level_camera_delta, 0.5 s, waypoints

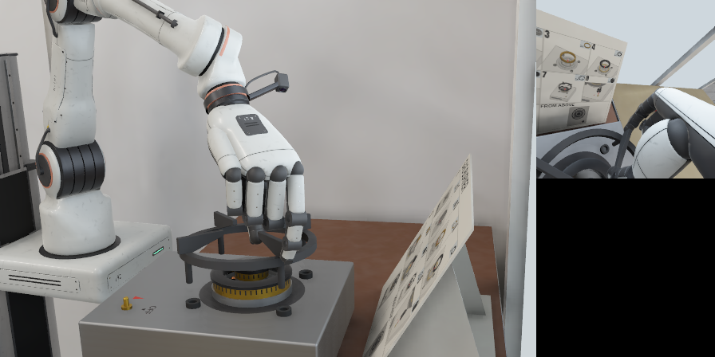R -8 308 890, -1 100 2, 49 3 -87, 42, tips 20 23 177, 21 109 178, 9 64 89, -15 61 79, -31 60 72. Base. Camera 514, -1 24 97, 100 4 0

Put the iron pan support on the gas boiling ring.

R500511501501500501485t502533493i504468493m500500500r500500500l501500500 B500500500
